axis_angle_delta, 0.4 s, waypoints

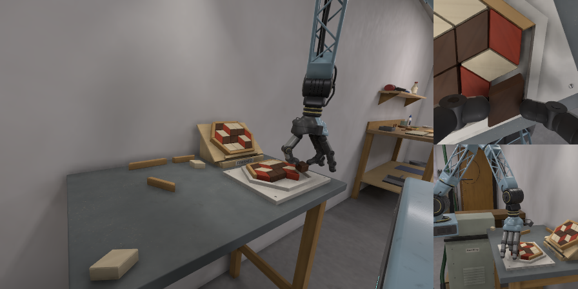R 441 -376 70, 1 -1 -100, -62 -79 0, 30, tips 0 -29 158, 30 96 176, 0 25 160, -30 99 175. Base. Camera 183 343 295, 68 -69 -24, -70 -71 7

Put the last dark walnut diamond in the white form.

position: 0.1 0.0 -2.1; rotation: 0.29 -0.75 -0.60 0.7; gripper: 1.5; thumb: 0.0 0.3 -0.2; index: 0.0 0.7 -0.4; middle: 0.0 -0.4 -0.1; ring: 0.0 0.5 -0.3
base: 0.0 0.0 0.0
